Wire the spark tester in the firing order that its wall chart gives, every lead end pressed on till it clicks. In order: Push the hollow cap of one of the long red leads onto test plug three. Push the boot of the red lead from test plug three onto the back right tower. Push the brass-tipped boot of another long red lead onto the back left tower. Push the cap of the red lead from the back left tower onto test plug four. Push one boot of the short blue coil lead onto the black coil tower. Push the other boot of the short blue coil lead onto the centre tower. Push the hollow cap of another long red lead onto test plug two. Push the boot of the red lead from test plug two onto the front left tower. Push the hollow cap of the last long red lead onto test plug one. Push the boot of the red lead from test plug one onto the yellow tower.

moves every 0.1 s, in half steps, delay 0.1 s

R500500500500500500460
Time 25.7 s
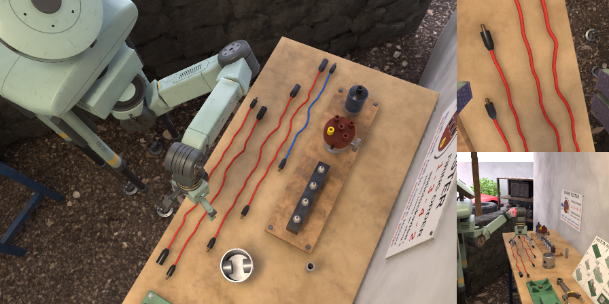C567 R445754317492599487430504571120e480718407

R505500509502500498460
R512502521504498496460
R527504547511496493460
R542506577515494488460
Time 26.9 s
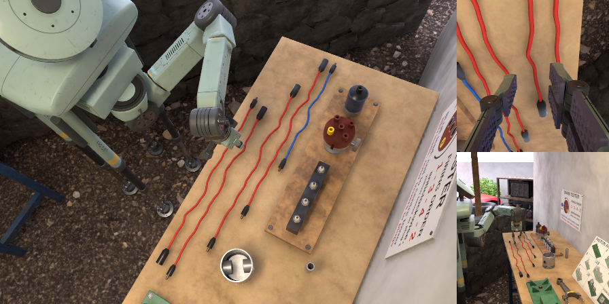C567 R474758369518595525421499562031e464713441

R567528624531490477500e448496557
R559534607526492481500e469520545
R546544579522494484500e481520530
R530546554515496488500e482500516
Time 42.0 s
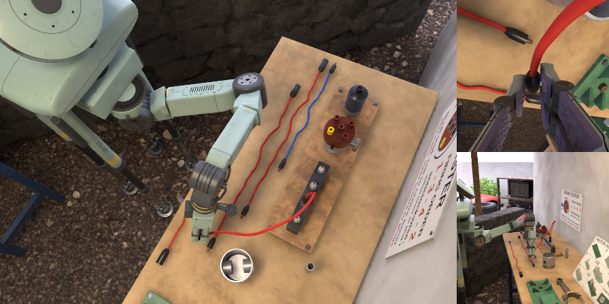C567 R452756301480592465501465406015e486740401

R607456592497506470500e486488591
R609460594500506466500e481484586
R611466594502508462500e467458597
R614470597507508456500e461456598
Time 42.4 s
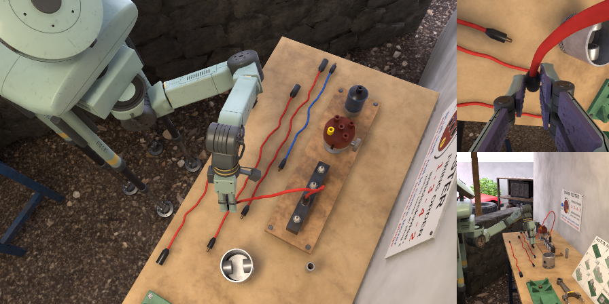C567 R471749318497593464490464407015e483738415

R612474597507508454500e458466590
R614474599507508454500e450470595
R610474596507508454500e446474589
R614474599507508452500e449494581
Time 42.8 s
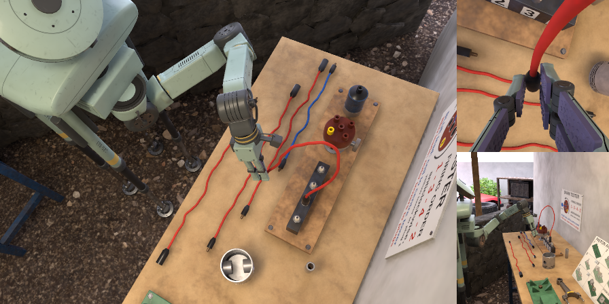C567 R494743337523592468475474407015e475731434

R610474596507508452500e456516570
R611474594507506452500e459530566
R609476590507506454500
R608480578506506458500
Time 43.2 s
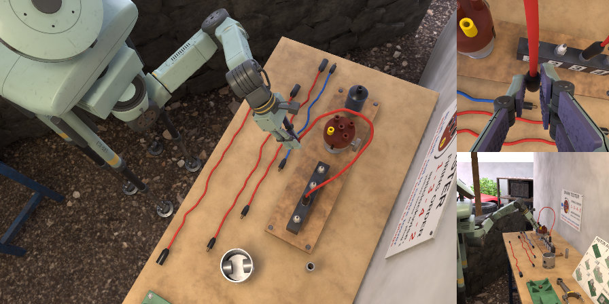C567 R520737360553579470462491408015e463734452

R601486555506506466500
R592496524503504476500
R583504499500502486500
R573510480
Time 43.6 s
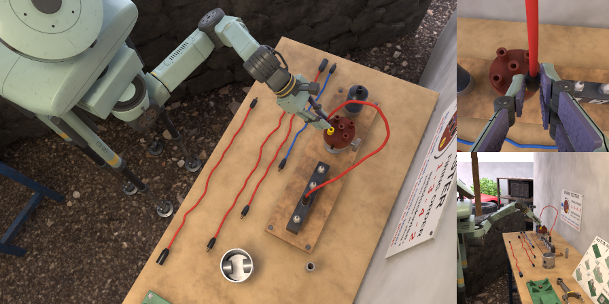C567 R537735367565570470458500409015e461738455

R561510474
R543510476
R528506483
hold
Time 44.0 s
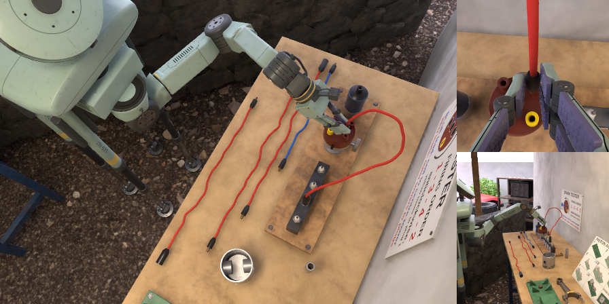C567 R548737363566569470458500409015e467738449

R502502496500500500500
hold
R500500498
hold
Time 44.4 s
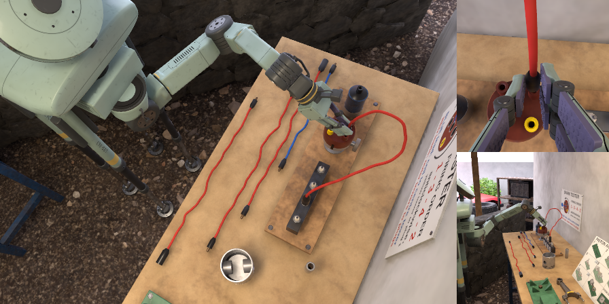C567 R549737363566569470458500409015e467738449

hold
R500502498
R500504498
R500508496
R500512498
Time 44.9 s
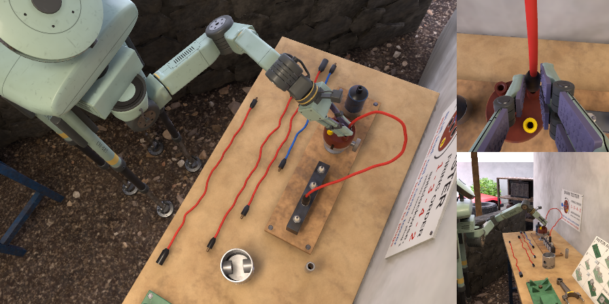C567 R549738362566569470458500409015e467738448

R500514498
R500512500
hold
hold
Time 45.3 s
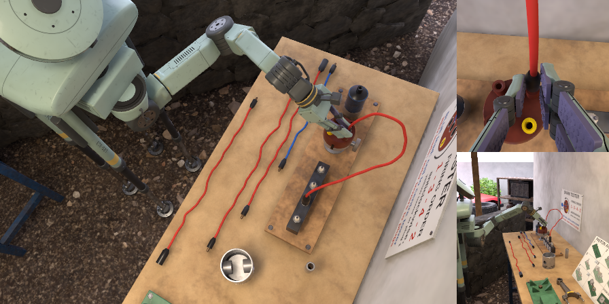C567 R549740362566569470458500409015e467740449

hold
R500508498
R500514498
R500522498
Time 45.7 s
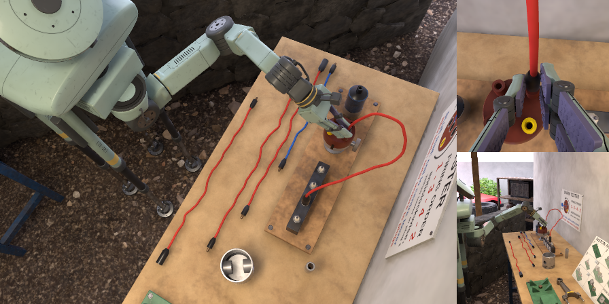C567 R549740362566569470458500409015e467740449

R502528498
R502528498
R502530498
hold
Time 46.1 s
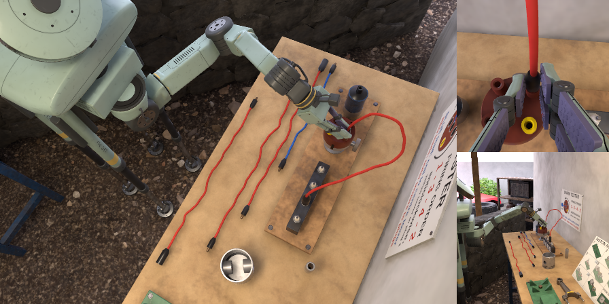C567 R549742362567568470458500409015e467742450

hold
R502512498
R502502498
R502498498
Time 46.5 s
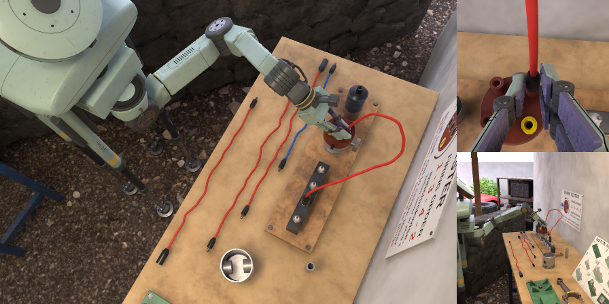C567 R549743362567568469458500409015e467742450

R500494498
hold
hold
hold
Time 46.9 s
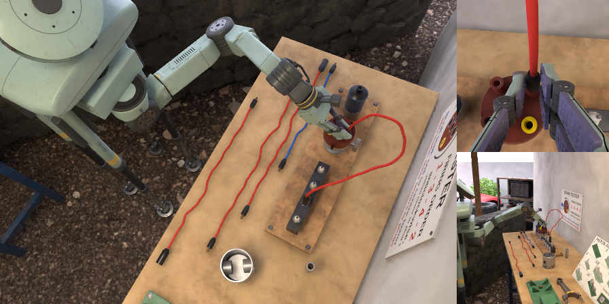C567 R549742362565570470458500409015e467741449

hold
R500500500500500500500
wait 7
R500500500500500500510
hold
hold
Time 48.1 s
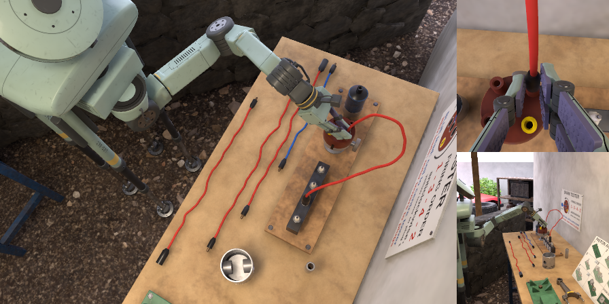C567 R549742362565570470458500409017e467741449

hold
R498500502
R494496503
R483492506498500498500
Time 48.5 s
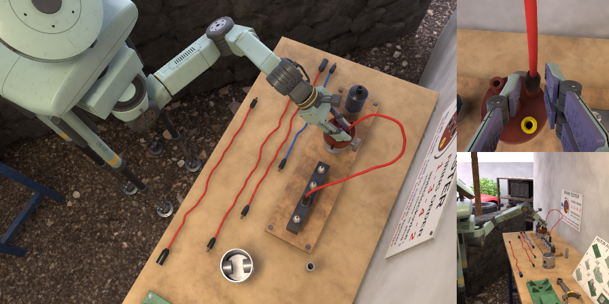C567 R549742362565570470458500409025e467741449

R468490513
R453490521
R440486530504504500500
R434486535510512499500
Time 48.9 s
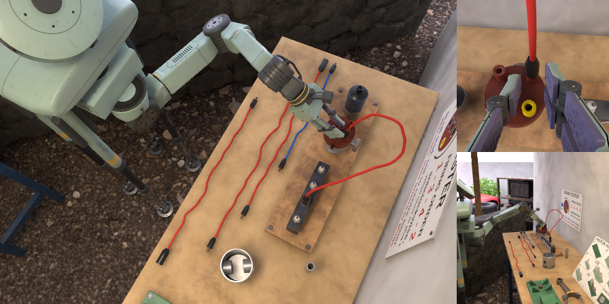C567 R543741364566569470458500409025e464741453

R433492539520524498500
R435500541528534497500
R439508542536546498500
R443514544545554497500
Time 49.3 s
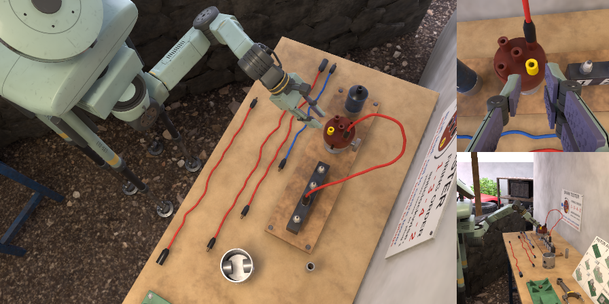C567 R529739372563571469446512417025e456740461

R445516544547556495500
R445518546547558495500
R443518546549558495500
R445518544549556497500
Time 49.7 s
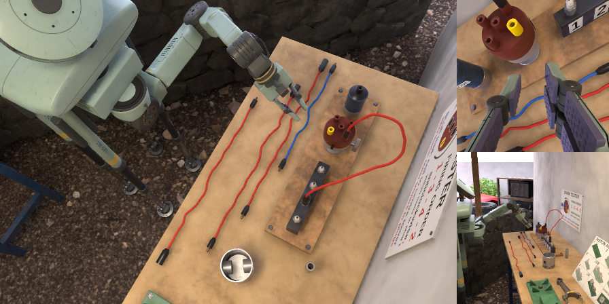C567 R516742382553579470419538456025e446741469

R443522546548556501500
R441530548547552509500
R438540550550548519500e462450514
R438548552551542528500e453414507
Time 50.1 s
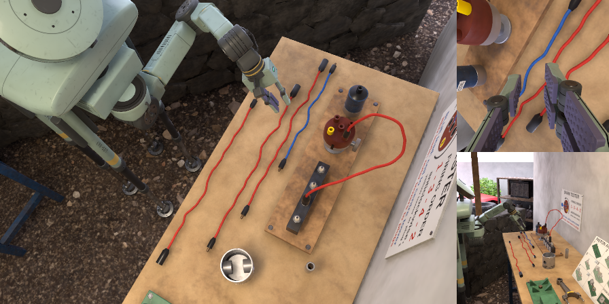C567 R505747392542588480410544502025e439737472

R434556555554538536500e452396499
R436560555552532538500e471416489
R443562548549528535500e494444483
R451564541541524531500e510474485
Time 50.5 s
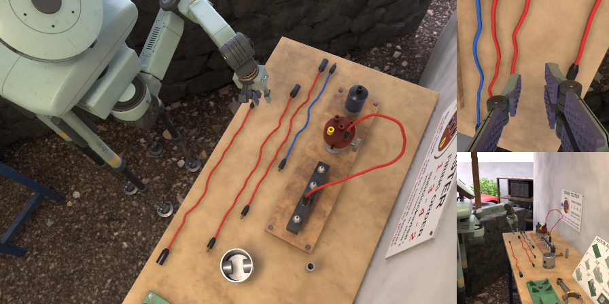C567 R492759403518598508408514537025e432720471

R465560528532518522500e515488488
R478554518523512514500
R489540507513506507500
R498526502508504503500
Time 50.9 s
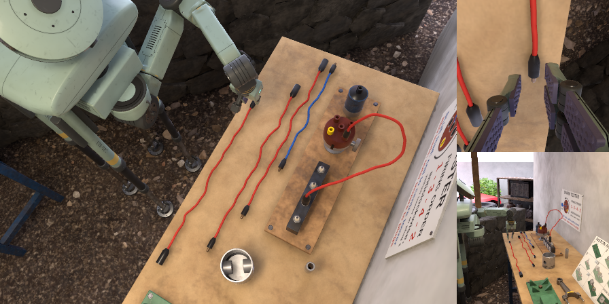C567 R485770408507597525413494548025e435719469

R500512500
hold
hold
hold
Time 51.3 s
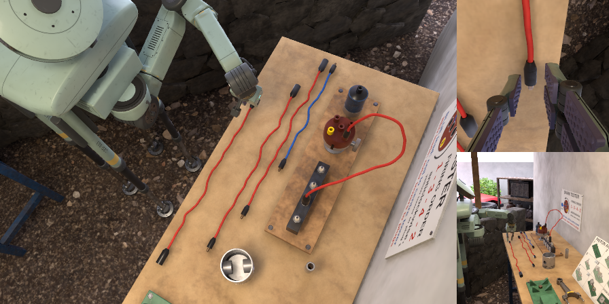C567 R485773408506596528413491549025e436719469

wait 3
R502508500498500500500
R504518500496500502500
R502528502
R500532502498500502500
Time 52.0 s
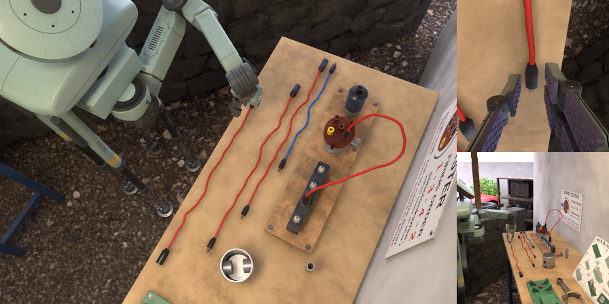C567 R485776408506596527414491549025e436722470

R500528500
R500516500
R500506500
hold
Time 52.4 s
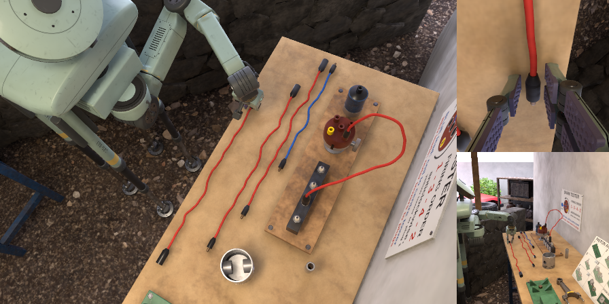C567 R485780408505596526414491550025e436724470

R500500500
R500500500500500500482
hold
hold
hold
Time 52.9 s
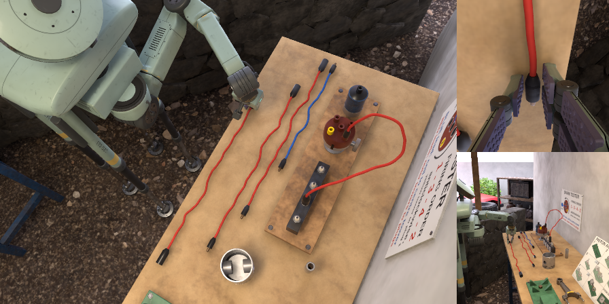C567 R485780408505596526414491550016e436724470

hold
hold
hold
hold
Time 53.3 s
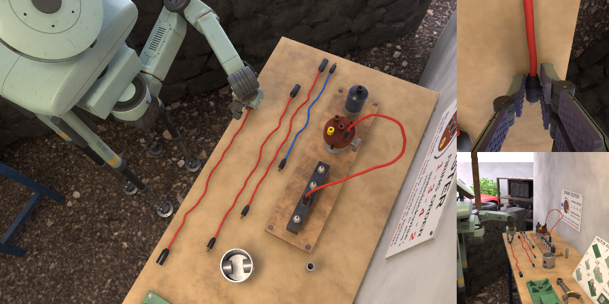C567 R485780408505596526414491550016e436724470

hold
hold
R500490500496500498500
R502478498492500495500
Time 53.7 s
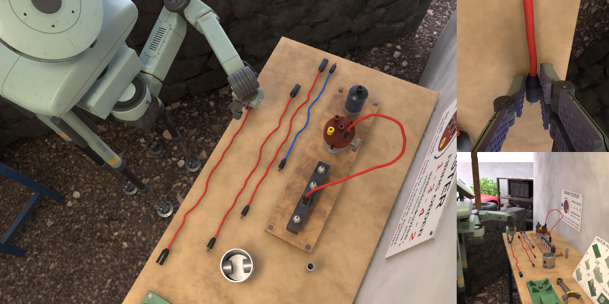C567 R485780408505596526414491550015e436724470

R509462495483498488500
R517450490474494481500
R528440483461492474500
R541436476451488467500
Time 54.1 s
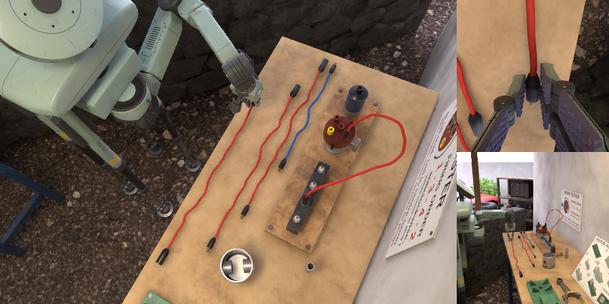C567 R489770406517598508412512546015e429727475

R549438471446486462500
R556440468444484460500
R558440466442484460500
R558442466442482462500
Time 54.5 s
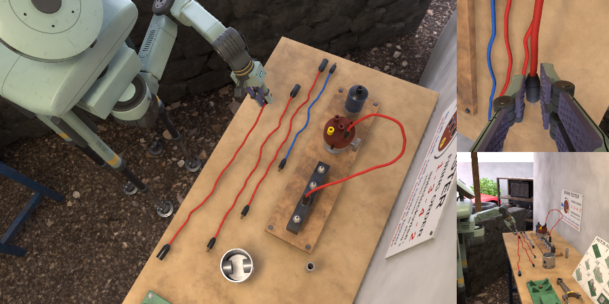C567 R500757400544586475417549525015e422741480

R558446466441478468500
R558452466440472475500
R556460468441468488500
R556466468438464497500
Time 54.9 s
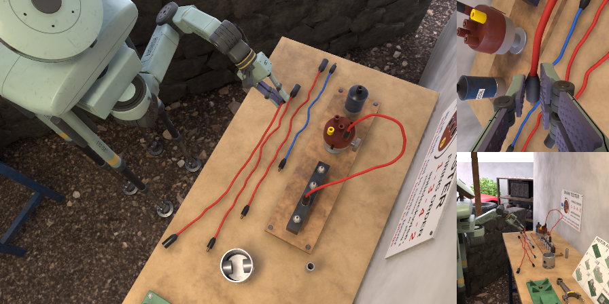C567 R511747393564563455426565486015e422755480

R556468468437462503500
R558470466437460505500
R556472468439462506500
R554472470439462508500
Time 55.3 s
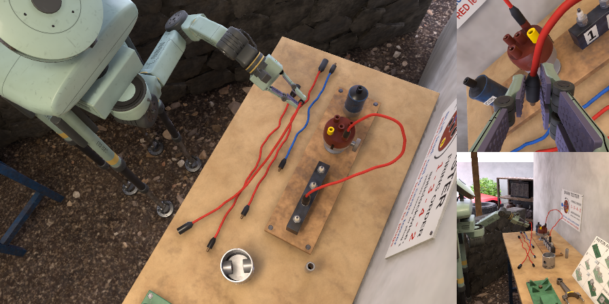C567 R523741387575544450434546441015e429762477

R554472470439462508500
R556474468441462506500
R558480466447468504500
R560488466457474503500
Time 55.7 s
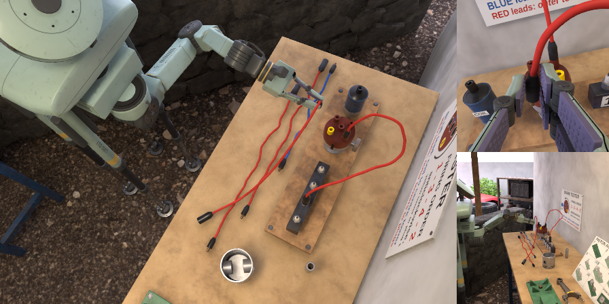C567 R533736382584530455449517416015e437767472

R566498467472482503500
R568506467486490502500
R563510471494494501500
R555510474498498500500
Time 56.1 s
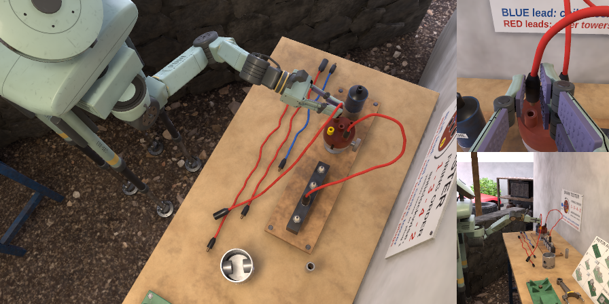C567 R548735375588525460458500409015e452772461

R540510480
R526506487
R511504493
R502502496
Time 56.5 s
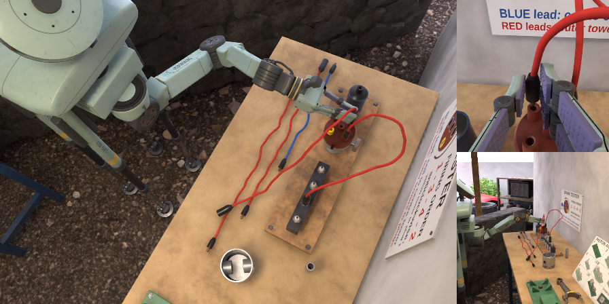C567 R554737372588524460459500409015e455772458

hold
hold
hold
hold
R502504498
